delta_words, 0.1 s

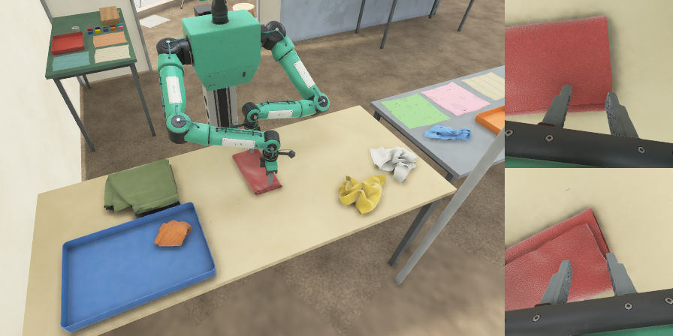R 56 1027 943, -2 100 -3, 13 -3 -99, 45. L -28 1025 1147, -3 100 -3, -13 3 99, 45. Base. Camera 1870, -1 72 70, 100 2 0

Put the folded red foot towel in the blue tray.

R left 8 down 1 near 2 tipaway 1 ccw 6 L left 8 down 2 near 5 tipaway 1 ccw 6 tipright 1 B500500500
